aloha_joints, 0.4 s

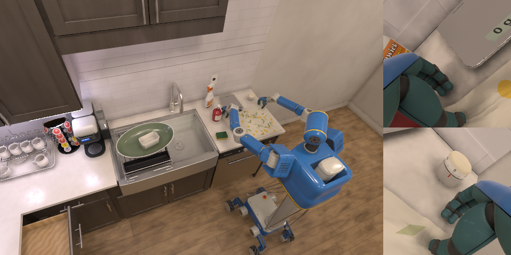R joints 65 41 -60 51 59 -50 29, 785 -253 930, 0 0 -100, 100 -2 0, 40, tips 15 20 124, 21 75 125, 4 74 126. L joints 69 28 -60 45 53 -52 34, 795 144 930, 0 0 -100, -100 2 0, 40, tips 15 -19 124, 21 -75 125, 4 -75 125. Torso joints 656. Base. Camera -391 1103 2475, 57 -30 -77, -39 -92 7
[1.212, 0.492, -1.047, 0.788, 0.926, -0.908, 0.594, 0.42, 0.015, -0.019, 0.124, 0.021, -0.075, 0.125, 0.004, -0.075, 0.125, 1.138, 0.707, -1.048, 0.897, 1.033, -0.870, 0.515, 0.41, 0.015, 0.020, 0.124, 0.021, 0.075, 0.125, 0.004, 0.074, 0.126, 0.656, 0.000, 0.000, 0.000]

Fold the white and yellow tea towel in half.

[1.204, 0.493, -1.050, 0.797, 0.918, -0.907, 0.604, 0.33, 0.015, -0.023, 0.124, 0.021, -0.071, 0.125, 0.004, -0.070, 0.125, 1.131, 0.708, -1.050, 0.902, 1.028, -0.867, 0.521, 0.31, 0.015, 0.025, 0.124, 0.021, 0.070, 0.125, 0.004, 0.069, 0.125, 0.655, 0.000, 0.000, 0.000]
